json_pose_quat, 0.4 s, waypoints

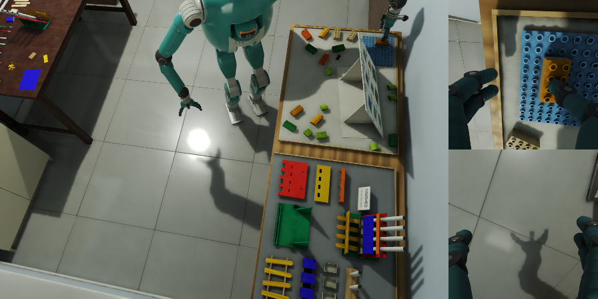R 73 -419 340, 0 0 -100, 1 100 0, 126, tips 0 -75 146, 12 74 147, -12 74 147. L 320 708 832, -7 6 -100, 86 -50 -9, 63, tips 0 40 145, 12 -40 147, -12 -40 146. Base. Camera 1325 -385 2304, -41 4 -91, 32 94 -10
{"right": {"position": [0.073, -0.419, 0.340], "rotation": [0.001, 0.003, 1.000, -0.002], "gripper": 0.126, "thumb": [0.000, -0.075, 0.146], "index": [0.012, 0.074, 0.147], "middle": [-0.012, 0.074, 0.147]}, "left": {"position": [0.320, 0.708, 0.832], "rotation": [0.043, -0.866, -0.499, 0.014], "gripper": 0.063, "thumb": [0.000, 0.040, 0.145], "index": [0.012, -0.040, 0.147], "middle": [-0.012, -0.040, 0.146]}, "base": [0.000, 0.000, 0.000]}

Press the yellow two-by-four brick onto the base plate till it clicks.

{"right": {"position": [0.073, -0.418, 0.341], "rotation": [0.000, 0.000, 1.000, 0.000]}, "left": {"position": [0.320, 0.708, 0.814], "rotation": [0.044, -0.866, -0.499, 0.019], "gripper": 0.065, "thumb": [0.000, 0.042, 0.146], "middle": [-0.012, -0.041, 0.146]}, "base": [-0.001, 0.000, 0.000]}
